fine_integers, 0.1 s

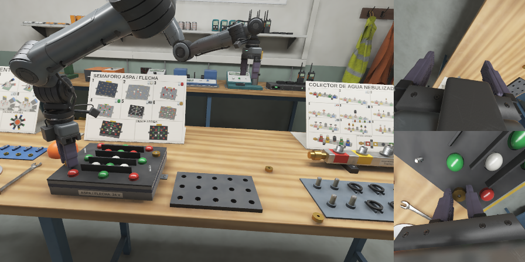R -280 -353 69, 0 0 -100, 56 -83 0, 27. L 461 -51 271, 0 0 -100, 0 -100 0, 94. Base. Camera -104 -979 399, 30 88 -38, 95 -30 4
-27954,-35295,6922,30020,9249,-14,2688,46056,-5052,27061,31416,-1,0,9400,0,0,0

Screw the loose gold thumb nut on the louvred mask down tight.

-27947,-35300,6920,30027,9226,-11,0,46056,-5050,27063,31416,0,0,9400,-16,11,-1
